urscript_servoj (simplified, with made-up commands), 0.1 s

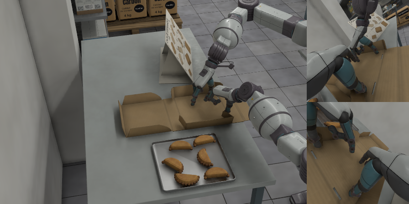R joints 133 67 -104 123 67 -51 39, 688 -228 20, 0 0 -100, 90 43 0, 73, tips 20 -6 153, 21 120 155, 9 55 82. L joints 114 39 -85 125 43 -49 48, 654 -105 54, 21 -26 -94, -60 73 -34, 67, tips 22 1 154, 21 -118 155, 8 -55 93. Torso joints 291. Base. Camera 1153 1310 1195, -11 -79 -60, -98 17 -5
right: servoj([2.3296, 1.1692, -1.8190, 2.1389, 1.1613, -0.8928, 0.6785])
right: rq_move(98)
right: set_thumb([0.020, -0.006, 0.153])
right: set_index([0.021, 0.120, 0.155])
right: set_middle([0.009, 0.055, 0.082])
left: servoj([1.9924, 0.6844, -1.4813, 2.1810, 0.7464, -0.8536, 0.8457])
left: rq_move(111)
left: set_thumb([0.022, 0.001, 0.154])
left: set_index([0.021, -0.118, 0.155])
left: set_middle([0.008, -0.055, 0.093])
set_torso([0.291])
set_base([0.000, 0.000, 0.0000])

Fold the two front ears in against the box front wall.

right: servoj([2.3131, 1.1689, -1.8283, 2.1362, 1.1400, -0.8776, 0.6862])
right: rq_move(130)
right: set_thumb([0.021, -0.002, 0.154])
right: set_index([0.022, 0.119, 0.155])
right: set_middle([0.009, 0.054, 0.086])
left: servoj([1.9998, 0.6827, -1.4845, 2.1787, 0.7522, -0.8523, 0.8463])
left: set_thumb([0.021, 0.001, 0.154])
left: set_index([0.022, -0.118, 0.155])
left: set_middle([0.008, -0.054, 0.093])
set_base([0.000, 0.000, -0.0001])
